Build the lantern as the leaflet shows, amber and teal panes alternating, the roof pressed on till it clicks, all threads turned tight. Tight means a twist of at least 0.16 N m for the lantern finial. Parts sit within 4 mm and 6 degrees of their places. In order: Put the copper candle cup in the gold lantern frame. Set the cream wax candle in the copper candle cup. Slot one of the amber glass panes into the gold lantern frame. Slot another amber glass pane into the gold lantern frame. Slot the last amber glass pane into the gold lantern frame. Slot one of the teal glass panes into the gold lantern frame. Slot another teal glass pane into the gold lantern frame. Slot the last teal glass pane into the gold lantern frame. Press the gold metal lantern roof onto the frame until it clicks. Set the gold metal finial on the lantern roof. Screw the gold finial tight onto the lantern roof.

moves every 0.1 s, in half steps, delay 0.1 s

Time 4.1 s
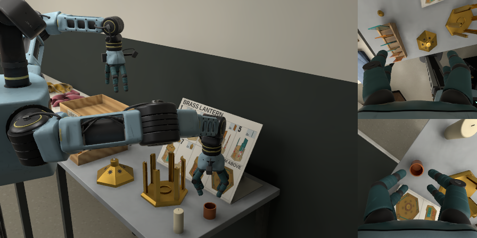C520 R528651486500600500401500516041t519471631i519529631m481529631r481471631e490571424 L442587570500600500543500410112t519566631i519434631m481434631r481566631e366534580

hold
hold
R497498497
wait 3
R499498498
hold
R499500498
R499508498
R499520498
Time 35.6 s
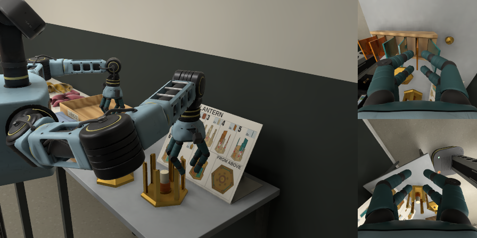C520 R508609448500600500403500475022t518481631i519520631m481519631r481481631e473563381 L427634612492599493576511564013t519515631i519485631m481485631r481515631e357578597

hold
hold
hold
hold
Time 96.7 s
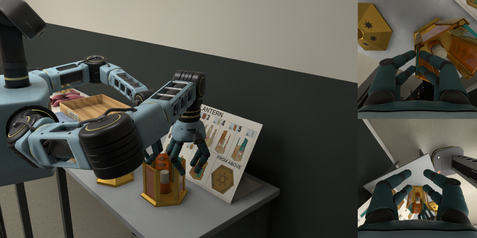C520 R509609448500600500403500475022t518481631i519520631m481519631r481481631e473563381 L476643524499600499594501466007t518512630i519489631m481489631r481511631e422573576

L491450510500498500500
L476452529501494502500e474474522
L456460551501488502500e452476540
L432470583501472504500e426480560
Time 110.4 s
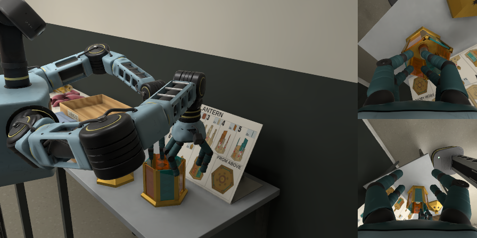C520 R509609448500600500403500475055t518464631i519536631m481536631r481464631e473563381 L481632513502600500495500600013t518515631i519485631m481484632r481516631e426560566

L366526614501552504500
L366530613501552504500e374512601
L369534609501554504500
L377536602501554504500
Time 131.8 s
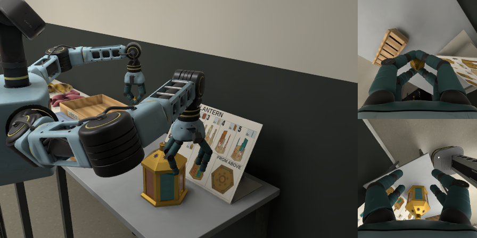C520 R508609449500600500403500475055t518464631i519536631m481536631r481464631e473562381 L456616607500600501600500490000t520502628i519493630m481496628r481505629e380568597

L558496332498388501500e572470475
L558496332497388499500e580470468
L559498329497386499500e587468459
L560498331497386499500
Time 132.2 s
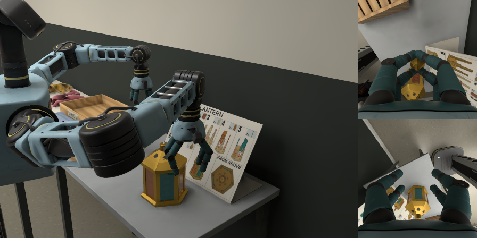C520 R508609449500600500403500475055t518464631i519536631m481536631r481464631e473562381 L466615581500600501587500550000t520502628i519493630m481496628r481505629e390563593

L560496331497386499500
L558496332497388499500r500460462
L558496332497388499500
L557498336497390499500
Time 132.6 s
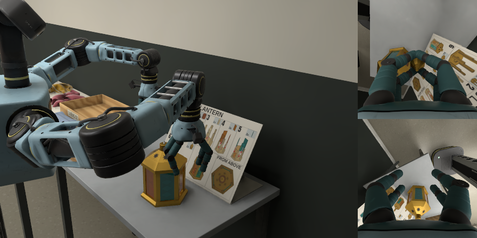C520 R508609449500600500403500475055t518464631i519536631m481536631r481464631e473562381 L477614552500600501534499594000t520502628i519493630m481496628r481505629e410557582

L555498343497396499500
L547498361499408498500
L538498383499424498500
L527498414499444498500
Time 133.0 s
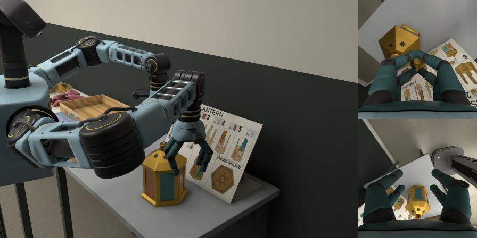C520 R509609448500600500403500475055t518464631i519536631m481536631r481464631e473562381 L486614530499600501485499599000t520502628i519493630m481496628r481505629e421554570

L518498443497462499500
L508500470497478499500
L502504489
L499504498499496498500
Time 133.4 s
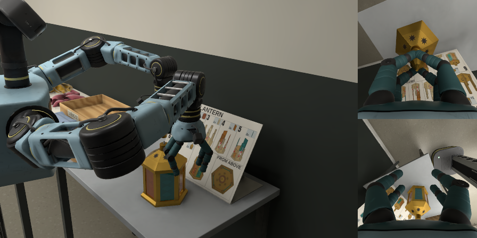C520 R509609448500600500403500475055t518464631i519536631m481536631r481464631e473562381 L490614519499600500460499592000t520502628i519493630m481496628r481505629e426554561

L498504501
L498502501499500498500
hold
hold
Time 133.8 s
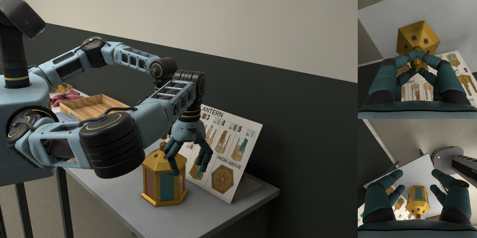C520 R508609448500600500403500475055t518464631i519536631m481536631r481464631e473562381 L490615518500600500458500591000t520502628i519493630m481496628r481505629e427554561

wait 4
L497498503
hold
hold
L496502501
L496506501
L496512501
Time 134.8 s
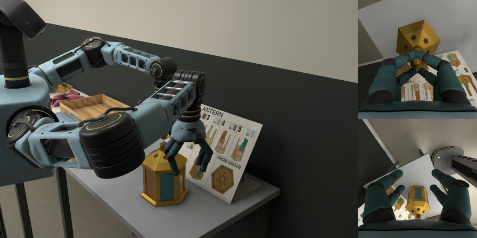C520 R508609448500600500403500475055t518464631i519536631m481536631r481464631e473562381 L490615519500600500458500591000t520502628i519493630m481496628r481505629e426554561

L496514501
L496514501
L496512501
L498510501
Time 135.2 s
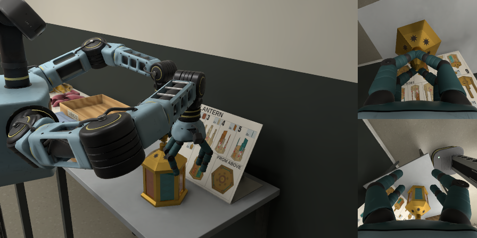C520 R509609448500600500403500475055t518464631i519536631m481536631r481464631e473562381 L490618519500600500458500591000t520502628i519493630m481496628r481505629e427555562

L498508501
L498510501
L498512501500504500500
L498512501500528500500
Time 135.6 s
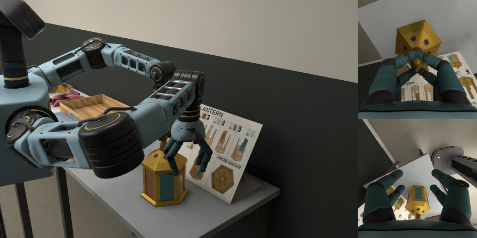C520 R508609448500600500403500475055t518464631i519536631m481536631r481464631e473562381 L490618519500600500458500591000t520502628i519493630m481496628r481505629e427555562

L498512501500558500500
L498512501500596500500
L497506503500624500500
L497504503500642500500e505516502
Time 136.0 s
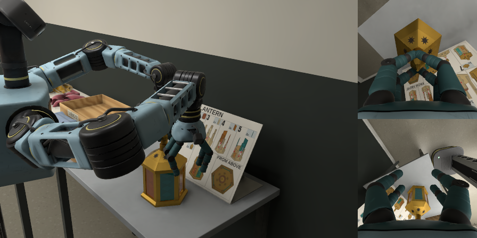C520 R509609448500600500403500475055t518464631i519536631m481536631r481464631e473562381 L490619518500600499490501599000t520502628i519493630m481496628r481505629e427557562

L497504503502650499500
L497504503502654499500
L497504503502656499500
L498504505502656499500
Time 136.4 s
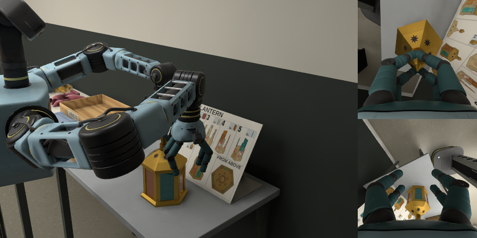C520 R508609448500600500403500475055t518464631i519536631m481536631r481464631e473562381 L490619518500600500573500569000t520502628i519493630m481496628r481505629e428560563

L498504505500654500500
L498504505499654498500
L499504504499654498500
L499504504499654498500
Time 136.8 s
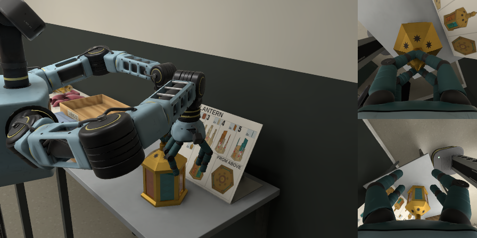C520 R508609448500600500403500475055t518464631i519536631m481536631r481464631e473562381 L490619518499600500600501502000t520502628i519493630m481496628r481505629e428562564

L499504504499654498500
L499504503499654498500
L499504503499654498500
L499504503499656498500e503510501
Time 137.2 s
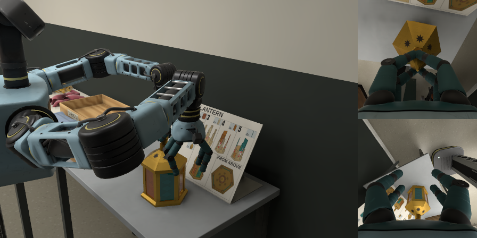C520 R508609448500600500403500475055t518464631i519536631m481536631r481464631e473562381 L490619518500600500568500427000t520502628i519493630m481496628r481505629e429565565

L499504503500656500500
L499504503500656500500
L499504503500654500500
L499504503499654498500
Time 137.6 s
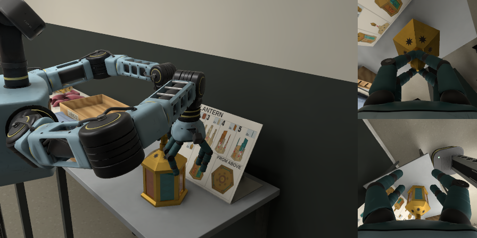C520 R508609448500600500403500475055t518464631i519536631m481536631r481464631e473562381 L490619519500600500490500400000t520502628i519493630m481496628r481505629e429566565

L499504503498654501500
L498504501500654500500
L498504501500654500500
L498504501500654500500
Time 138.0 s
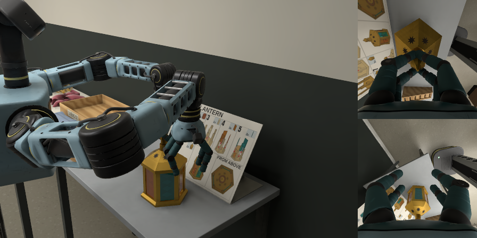C520 R508609448500600500403500475055t518464631i519536631m481536631r481464631e473562381 L490619519500600500414501449000t520502628i519493630m481496628r481505629e429569565

L498504501500652500500
L496504501501632502500
L496504501501606502500
L496504501501568502500
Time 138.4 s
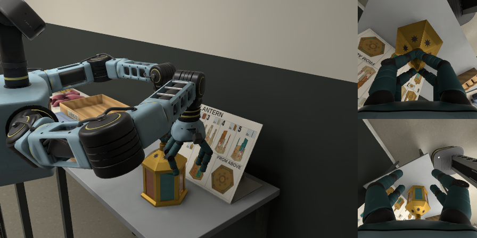C520 R508609448500600500403500475055t518464631i519536631m481536631r481464631e473562381 L490619519501600500402501521000t520502628i519493630m481496628r481505629e429570565

hold
hold
R496498501
hold
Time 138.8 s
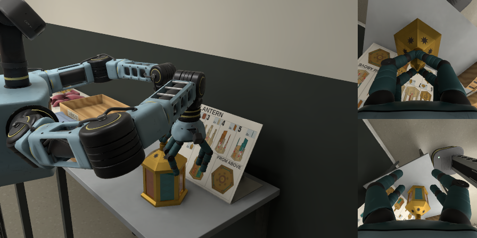C520 R508609448500600500403500475055t518464631i519536631m481536631r481464631e473562381 L490619518500600500407500536000t520502628i519493630m481496628r481505629e429571565

hold
Lt498476483i500539466m500535469r500463468
L496502501t499490494i500524485m500520487r500478486
Lt499508501i500500498m500496500r500502499
L496500501500498500500t499515503i500490501m500487503r500511502
L496500501500474500500t499515503i500489501m500486503r500512502
L494500502500442500500t499513503i500489502m500486503r500513503
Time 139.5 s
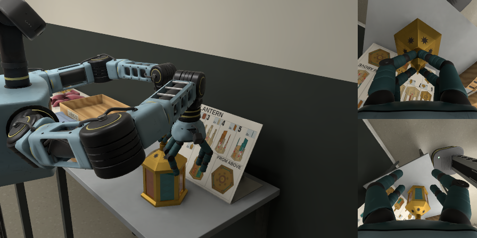C520 R509609448500600500403500475055t518464631i519536631m481536631r481464631e473562381 L490619519500600500406500533012t520514630i519486630m481487630r481513630e429571565

L496500501500404500500t499505501m500493501r500507501e497488499
L498498501500374500500t499500500i500499500m500499500r500501500
L498498501500356500500t499498500i500501500m500502500
L498498501500348500500i500502500r500498500
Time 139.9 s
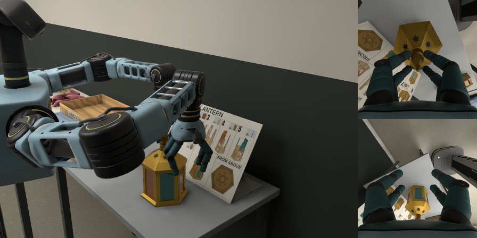C520 R508609448500600500403500475055t518464631i519536631m481536631r481464631e473562381 L490619519500600500401500484022t519519631i519481631m481481631r481519631e429569565

L496498501500346500500
L496498501499346498500
L496498501499346498500
L496498501499346498500
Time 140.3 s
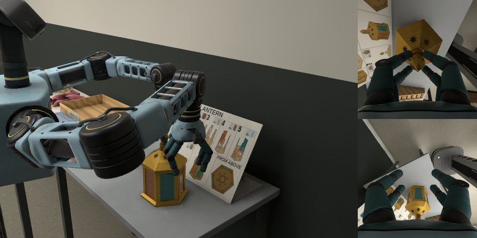C520 R508609448500600500403500475055t518464631i519536631m481536631r481464631e473562381 L490619519500600500446500416019t518517631i519483631m481483631r481517631e429568565

L496498501500346500500
L496498501500346500500
L498498501500344500500e498482494
L498498501500344500500
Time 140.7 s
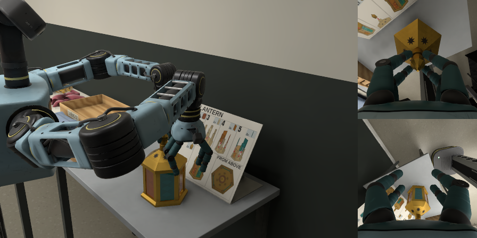C520 R508609448500600500403500475055t518464631i519536631m481536631r481464631e473562381 L490619519500600500527500404018t518517631i519483631m481483631r481517631e429567565

L498498501500344500500
L496498501500346500500
L496498501500346500500
L496498501500346500500
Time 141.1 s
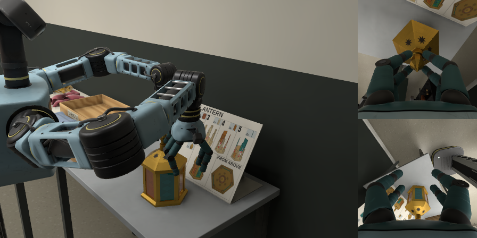C520 R508609448500600500403500475055t518464631i519536631m481536631r481464631e473562381 L490619519500600500591500458018t518517631i519483631m481483631r481517631e428564564

L496498501500346500500
L498498501500346500500
L496498501500346500500
L496498501500344500500
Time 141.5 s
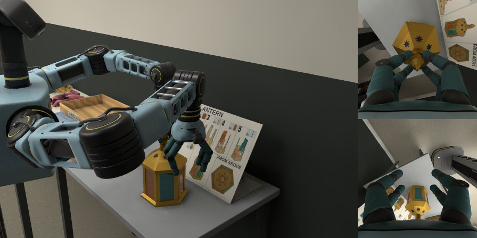C520 R508609448500600500403500475055t518464631i519536631m481536631r481464631e473562381 L490619519500600500587500549018t518517631i519483631m481483631r481517631e428561564

L496498501500344500500e497478491
L498498501500344500500
L498498501500346500500
L498498501500350500500
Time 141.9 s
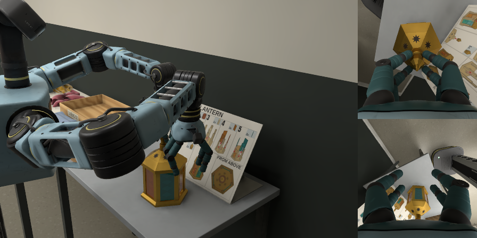C520 R508609448500600500403500475055t518464631i519536631m481536631r481464631e473563381 L490619519500600500520500598018t518517631i519483631m481483631r481517631e427557562

L496498501500370500500
L496498501500396500500
L496498501499434498500
hold
